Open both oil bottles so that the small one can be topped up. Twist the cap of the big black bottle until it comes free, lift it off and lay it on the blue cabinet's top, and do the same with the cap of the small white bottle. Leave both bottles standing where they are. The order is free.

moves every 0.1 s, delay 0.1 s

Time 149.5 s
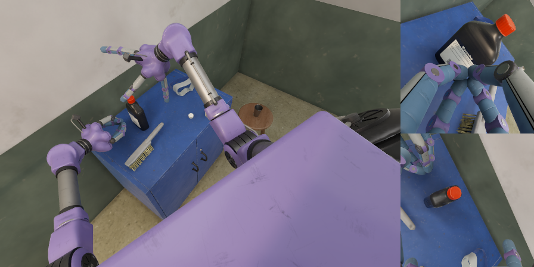C555 R433632407431571517524500597196t500390679i646500657m500609679r354500657 L406679387540537584516407534006t500513678i511501678m499488678r488500678

hold
Lt500501500i500501500m500500499r498499501
Lt500512500i508500501m500490501r491500501
Lt500511499i508500501
Lt500527509i508500501m500482507r491500501
Lt500526507i508500500m500482506r492500500
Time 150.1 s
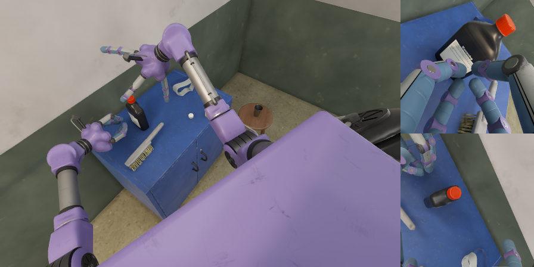C555 R433632407431571517524500597196t500390679i646500657m500609679r354500657 L406679387540537584516407534031t500528679i518501679m499477680r480500679

Lt500527506i508499500m500482505r492500500
Lt500528503i508499500m500482504r492500500
Lt500528502i508499500m500482504r492500500
Lt500528499i507500499m500482503r491500500
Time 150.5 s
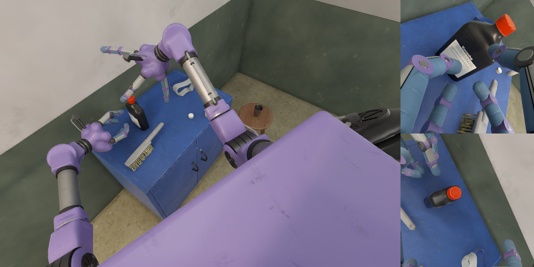C555 R433632407431571517524500597196t500390679i646500657m500609679r354500657 L406679387540537584516407534092t500566687i527500678m499454687r471500678

Lt500528497i508500500m501482502r491500501
Lt500527495i510500501m501482501r489500501
Lt500527493i511500502m500482500r489500501
Lt500527490i512500501m500482499r489500501
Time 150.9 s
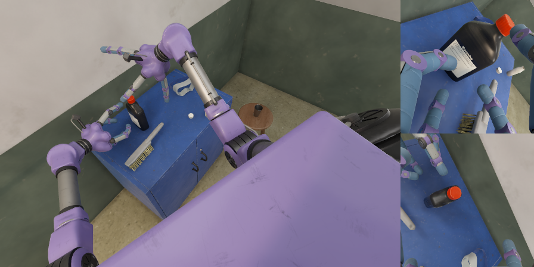C555 R433632407431571517524500597196t500390679i646500657m500609679r354500657 L406679387540537584516407534148t500600682i538500679m500433689r459500679

Lt500525489i512500501m500482498r488500501
Rt500512500m500488500 L502500503t500518492i512500501m500483498r488500501
L504500507t500511495i512500501m500484497r488500501
Rt500511500m500489500 L505500508t500508496i512500500m500486496r488500500
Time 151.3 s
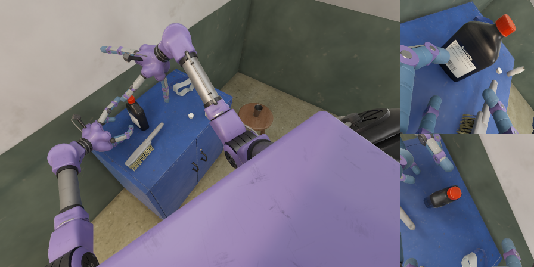C555 R433632407431571517524500597180t500400679i646500657m500600679r354500657 L407679388540537584516407533195t500627671i552500680m500412686r445500680

Rt500507500m500489500 L503500504i512500500m500488496r488500500
Rt500505500m500489500 L501500501i512500500m500487496r488500499
Rt500505500m500489500 Lt500502499i513500499m500486495r488500499
Rt500506500m500489500 Lt500501500i512500499m500487495r488500499
